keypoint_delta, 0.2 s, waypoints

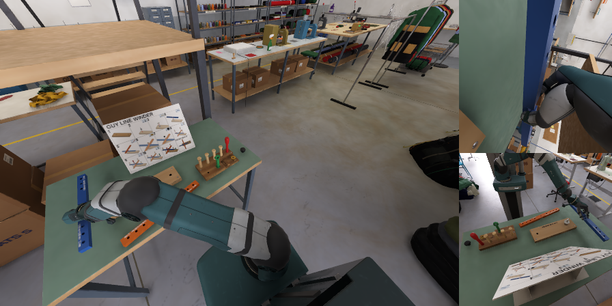R -664 674 294, -49 56 68, -81 0 -58, 18, tips 16 23 124, 15 67 126, 6 44 63. Base. Head -25 47. Camera 753, 0 73 69, 100 0 0

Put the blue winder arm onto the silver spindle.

R583464537497502495521502514t500511498i502490497m500500500 B500500500 E501500
